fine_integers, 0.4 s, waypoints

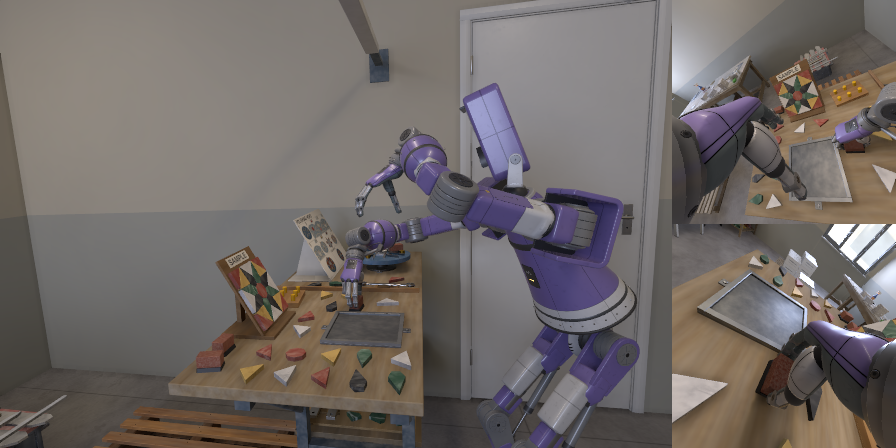R 538 -200 31, 0 0 -100, 46 89 0, 54, tips 15 8 124, 24 76 125, 7 76 125, -10 41 61. L 479 -79 343, 0 0 -100, -100 0 0, 96, tips 15 12 123, 21 -106 124, 4 -106 125, -13 -107 122. Base. Camera 762 1050 480, -13 -98 -15, -99 14 -5
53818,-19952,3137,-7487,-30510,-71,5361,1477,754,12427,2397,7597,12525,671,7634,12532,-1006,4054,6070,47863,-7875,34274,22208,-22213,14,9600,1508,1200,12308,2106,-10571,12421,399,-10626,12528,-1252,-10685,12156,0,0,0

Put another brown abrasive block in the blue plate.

53816,-19940,5156,-7488,-30511,-70,3893,1577,3095,12235,2276,6421,12334,575,6625,12241,-1006,4156,5676,47857,-7871,34275,22209,-22213,14,9600,1508,1200,12308,2106,-10571,12421,399,-10626,12528,-1252,-10685,12156,-11,-10,1
